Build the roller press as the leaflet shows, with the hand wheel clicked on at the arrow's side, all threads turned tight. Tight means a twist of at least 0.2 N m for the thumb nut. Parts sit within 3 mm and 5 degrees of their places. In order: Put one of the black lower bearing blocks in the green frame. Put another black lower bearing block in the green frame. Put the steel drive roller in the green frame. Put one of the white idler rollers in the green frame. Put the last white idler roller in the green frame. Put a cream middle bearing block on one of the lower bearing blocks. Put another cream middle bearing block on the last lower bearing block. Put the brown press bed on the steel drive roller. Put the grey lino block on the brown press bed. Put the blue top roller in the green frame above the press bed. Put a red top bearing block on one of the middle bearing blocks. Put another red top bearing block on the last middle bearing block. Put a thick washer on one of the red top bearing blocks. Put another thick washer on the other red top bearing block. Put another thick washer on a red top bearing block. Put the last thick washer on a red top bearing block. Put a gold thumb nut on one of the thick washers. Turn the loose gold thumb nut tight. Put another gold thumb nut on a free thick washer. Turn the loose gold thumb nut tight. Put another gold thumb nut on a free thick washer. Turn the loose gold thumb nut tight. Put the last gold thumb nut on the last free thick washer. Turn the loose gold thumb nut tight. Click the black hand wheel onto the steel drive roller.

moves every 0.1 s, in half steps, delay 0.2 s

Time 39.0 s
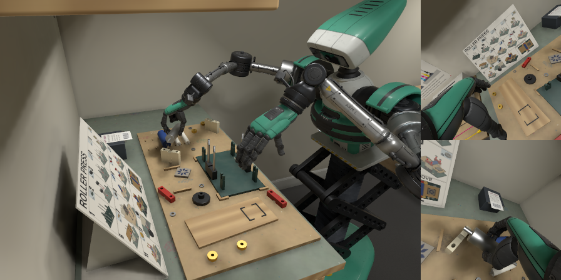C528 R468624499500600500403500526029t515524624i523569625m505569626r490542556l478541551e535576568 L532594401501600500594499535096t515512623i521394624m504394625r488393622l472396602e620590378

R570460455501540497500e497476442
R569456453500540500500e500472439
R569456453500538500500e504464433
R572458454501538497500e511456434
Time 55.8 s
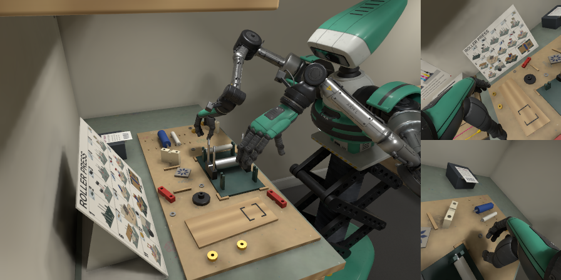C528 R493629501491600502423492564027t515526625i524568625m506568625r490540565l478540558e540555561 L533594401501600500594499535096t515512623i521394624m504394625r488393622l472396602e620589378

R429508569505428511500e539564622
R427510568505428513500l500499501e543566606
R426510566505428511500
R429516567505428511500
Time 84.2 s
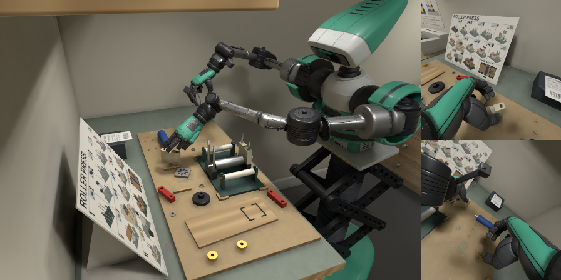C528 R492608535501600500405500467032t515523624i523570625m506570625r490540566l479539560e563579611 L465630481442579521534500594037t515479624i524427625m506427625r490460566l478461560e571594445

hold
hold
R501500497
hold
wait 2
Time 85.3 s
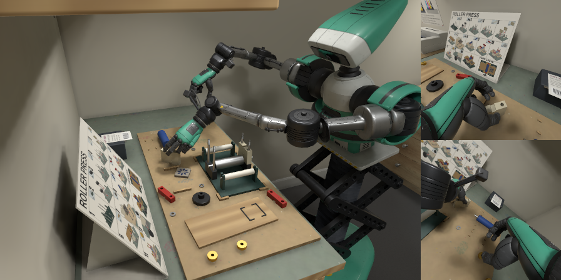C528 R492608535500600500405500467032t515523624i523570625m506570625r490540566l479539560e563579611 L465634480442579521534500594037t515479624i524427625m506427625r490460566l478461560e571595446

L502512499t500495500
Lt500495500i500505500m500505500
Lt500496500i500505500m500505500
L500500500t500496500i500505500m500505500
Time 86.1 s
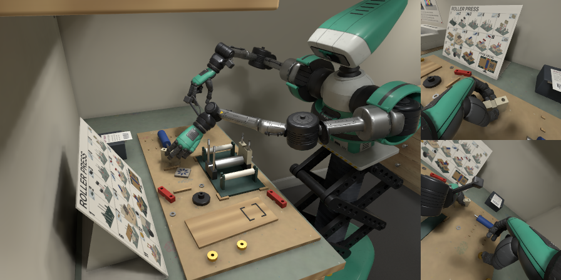C528 R492608535500600500405500467032t515523624i523570625m506570625r490540566l479539560e563579611 L465639481442579521534500594019t515471624i524437625m506437625r490460566l478461560e572598446

Lt500494498i500502499m500503498
Lt501484495i499506498m500507497r500500498l501500498
Lt502475491i498509496m499511495r500500497
L502496499t503475490i498511495m499512494l501500497
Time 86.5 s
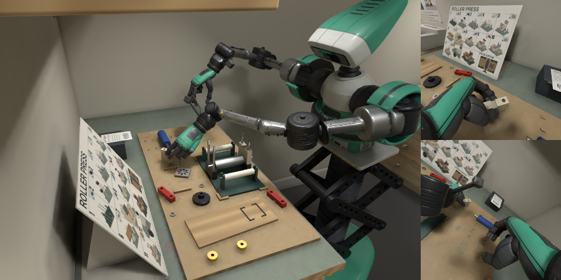C528 R492608535500600500405500467032t515523624i523570625m506570625r490540566l479539560e563579611 L465639481442579521534500594015t515470624i524440626m506439625r490460566l478461560e572598446

L502486499t503475490i498513495m499513494r500500497l501500497
L500472500t503476491r500500497
L500442500r500500497l500500498
L504414498r500500497l500500498e495456489
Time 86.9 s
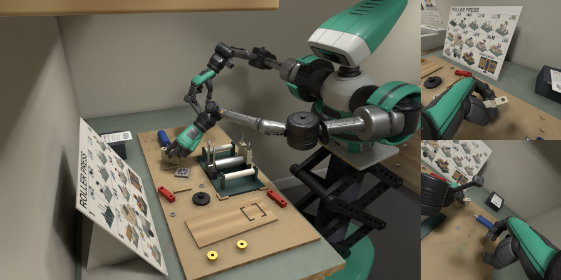C528 R492608535500600500405500467032t515523624i523570625m506570625r490540566l479539560e563579611 L465638480442579521534500594012t515467624i524440625m506440625r490460562l479461556e572598446

L514394492500508500500e496436460
L528396484499518498500r500499497l500499498e504442429
L548418464499534498500e518474384
L567444452500546500500e536498354
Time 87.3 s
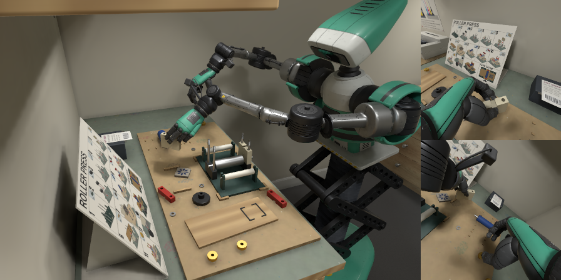C528 R492608535500600500405500467032t515523624i523570625m506570625r490540566l479539560e563579611 L467620480443579523538500593012t515467624i524440625m506440625r490460559l479461554e571589442

L578460443500554500500r499499498l500499498e553506349
R502498499 L581466446500556500500e566506363
L580466448500556500500e573506380
L578468449502556499500r500498499l500499499e577506395
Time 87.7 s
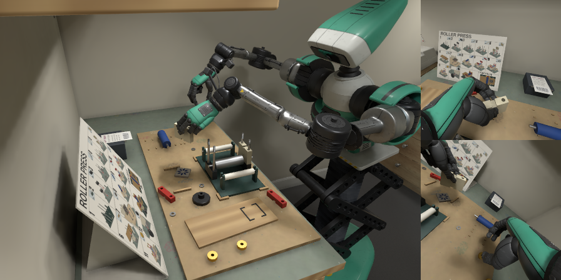C528 R492608535500600500405500467032t515523624i523570625m506570625r490540566l479539560e563579611 L481609471453579539565500576012t515467624i524440625m506440625r490459557l478459552e578586416

L578470447501556497500
L572472450502552499500
L549490468500536500500
L522508486
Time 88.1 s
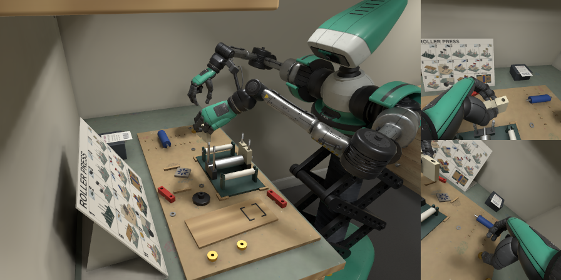C528 R492608535500600500405500467032t515523624i523570625m506570625r490540566l479539560e563580611 L497602462472579554589500546012t515467624i524440625m506440625r490457556l478458551e593587394

L504514498499506498500
L500508500
hold
L502498499
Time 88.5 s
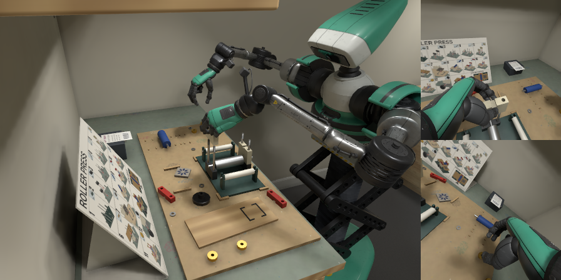C528 R492608535500600500405500467032t515523624i523570625m506570625r490540566l479539560e563580611 L502603459479580557594500535012t515467624i524440625m506440625r490457556l478458551e600589389

hold
L499500498502498499500
L499504498
L499508498502498499500
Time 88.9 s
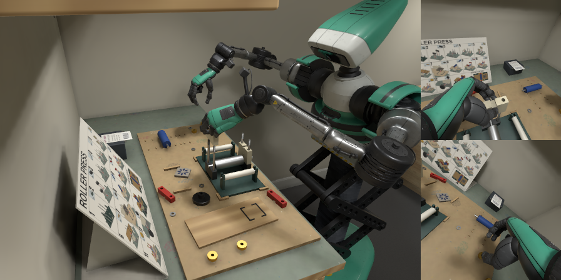C528 R492608535500600500405500467032t515523624i523570625m506570625r490540566l479539560e563580611 L502603459479579557594500535012t515467624i524440625m506440625r490457556l478458551e600589389

L502508499
L502510499
L500510500
L500510500
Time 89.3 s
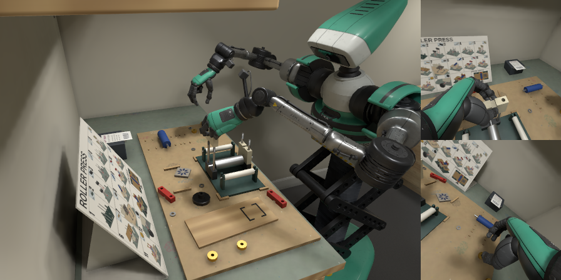C528 R492608535500600500405500467032t515523624i523570625m506570625r490540566l479539560e563580611 L502605459479579558593499536012t515467624i524440625m506440625r490457556l478458551e600590388

L500508500
L500510500
L500510500t504475491m499512495
L502510499
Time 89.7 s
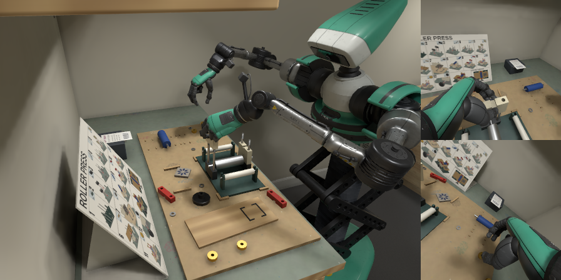C528 R492608535500600500405500467032t515523624i523570625m506570625r490540566l479539560e563580611 L502607459479579558593499536012t515467624i524440625m506440625r490457556l478458551e601591388

L502508499
L502508499
L501510502
L501510502
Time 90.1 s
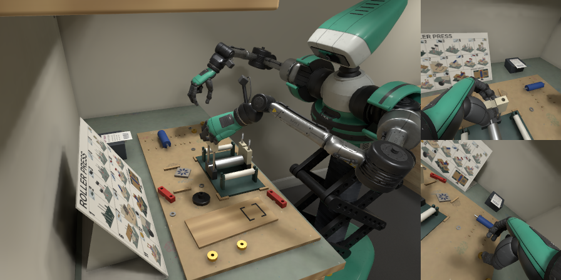C528 R492608535500600500405500467032t515523624i523570625m506570625r490540566l479539560e563580611 L502609458478579558593499536012t516467624i524440625m506440625r490457556l478458551e601592388

L501508502
L500506500
hold
L502498499
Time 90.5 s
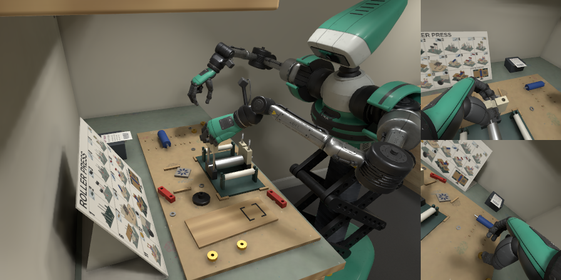C528 R492608535500600500405500467032t515523624i523570625m506570625r490540566l479539560e563580611 L502611459478579558593499536012t516467624i524440625m506440625r490457556l478458551e601593388

hold
hold
L500500500
hold
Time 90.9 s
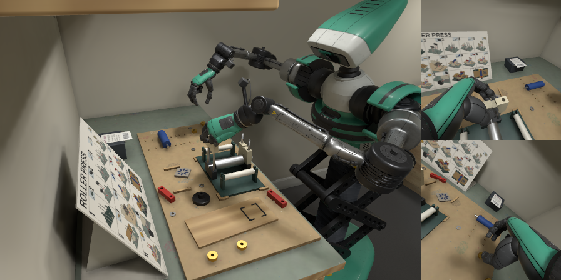C528 R492608535500600500405500467032t515523624i523570625m506570625r490540566l479539560e563580611 L502611459478579557593499536012t516467624i524440625m506440625r490457556l478458551e601593388

hold
hold
L499500498502500499500
L498500496
L500500496503502501500
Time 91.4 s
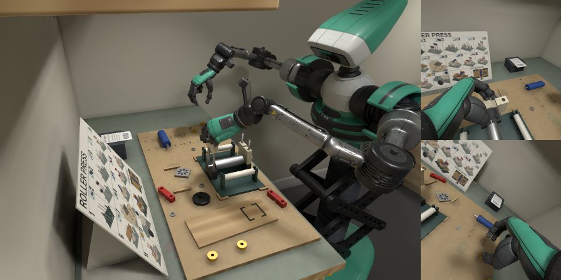C528 R492608535500600500405500467032t515523624i523570625m506570625r490540566l479539560e563580611 L502611459478579558593499536012t516467624i524440625m506440625r490457556l478458551e601593388

hold
L504502498500500500500
L504502500
L503502501t502475490
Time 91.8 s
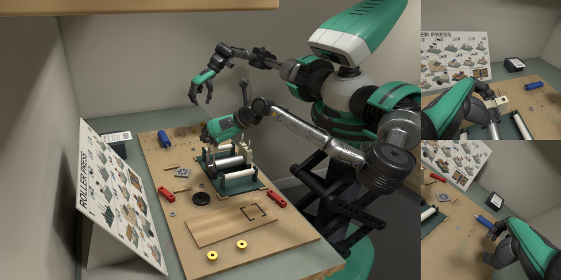C528 R492608535500600500405500467032t515523624i523570625m506570625r490540566l479539560e563580611 L502611458479578559594499535012t517467624i524440625m506440625r490457556l478458551e602593388

L502502504
hold
L500502504
L497502503
hold
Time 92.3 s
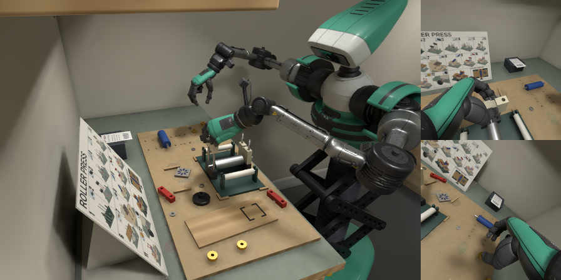C528 R492608535500600500405500467032t515523624i523570625m506570625r490540566l479539560e563580611 L502611458478578558593499536012t516467624i524440625m506440625r490457556l478458551e602593388

L499502498
hold
L501502497
L501504497
L502506499
